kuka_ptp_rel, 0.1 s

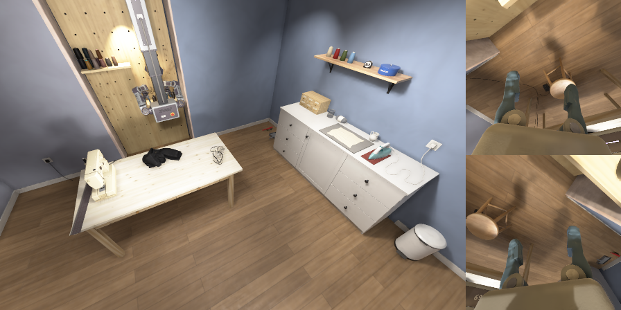R joints 141 7 39 80 59 -57 -71, 440 -150 153, 0 0 -100, 70 -71 0, 72. L joints 144 6 33 82 49 -59 -65, 440 150 153, 0 0 -100, -71 -70 0, 72. Torso joints 399. Base. Camera -2216 229 1303, 65 -35 -68, -48 -88 0

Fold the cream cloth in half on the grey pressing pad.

R: PTP_REL {A1 0.08, A2 0.13, A3 -0.03, A4 0.20, A5 0.02, A6 0.06, A7 -0.03}
L: PTP_REL {A1 -0.01, A2 0.02, A3 0.16, A4 0.12, A5 0.01, A6 0.07, A7 0.15}
SET_base({forward -0.8, left -0.9, turn_left -0.09})
